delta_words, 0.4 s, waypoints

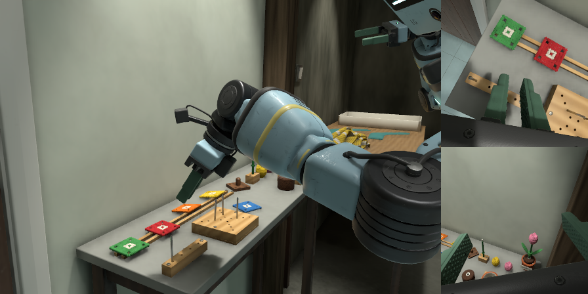R 465 -118 1197, -97 17 19, 13 -30 94, 110. L -64 231 645, -50 85 15, 29 0 96, 16. Camera 362, 0 21 98, 100 -1 0

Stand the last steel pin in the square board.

R right 0 L left 20 down 40 near 60 tipaway 0
